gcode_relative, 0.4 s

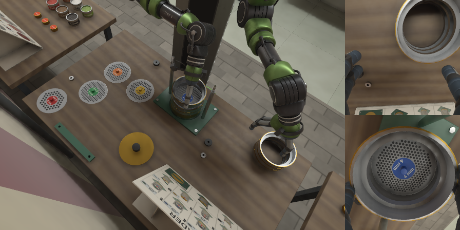R 297 76 134, 0 0 -100, -99 -16 0, 126, tips 0 -77 144, 12 77 145, -12 77 145. L 397 404 155, 0 -2 -100, 51 86 -1, 116, tips 0 67 146, 12 -66 147, -12 -66 147. Base. Camera 788 147 851, -45 -12 -89, -35 93 6

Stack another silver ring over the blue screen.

T1 G91 G1 X0.4 Y0.1 Z0.4 A0.3 B-0.3 C0.1 S122.1
T2 G91 G1 X-9.0 Y46.2 Z-32.8 A0.0 B0.0 C0.0 S126.1
T2 M100 (thumb) 0.0 17.5 -5.7
T2 M100 (index) 0.0 -18.0 -5.7
T2 M100 (middle) 0.0 -18.3 -5.7
